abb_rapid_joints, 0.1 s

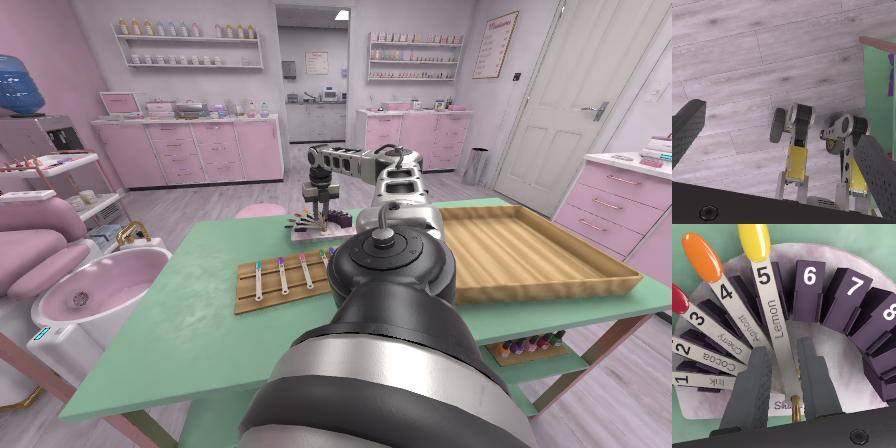R joints 77 94 -84 57 93 -79 20, 280 -728 57, 6 -9 -99, -84 -55 0, 20. L joints 147 38 -126 79 -50 103 -149, 439 260 354, 0 0 -100, 0 -100 0, 110. Torso joints 274. Base. Head -76 31. Camera 62 -87 430, 21 -83 -52, -97 -25 0
T_ROB_R: MoveAbsJ [77.1,93.9,-84.0,57.0,92.6,-78.9,20.0], vmax, fine, tool0;
T_ROB_R: g_MoveTo 19.8;
T_ROB_L: MoveAbsJ [146.9,37.8,-126.1,78.8,-49.7,102.7,-148.7], vmax, fine, tool0;
T_ROB_L: g_MoveTo 110.0;
Set_torso [273.9];
Set_base [0.0,0.0,0.0];
Set_head [-75.7,31.1];

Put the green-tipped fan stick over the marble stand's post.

T_ROB_R: MoveAbsJ [77.4,94.0,-83.5,57.1,92.2,-79.5,20.0], vmax, fine, tool0;
T_ROB_R: g_MoveTo 25.8;
Set_base [-0.2,0.0,0.0];
Set_head [-75.5,31.1];
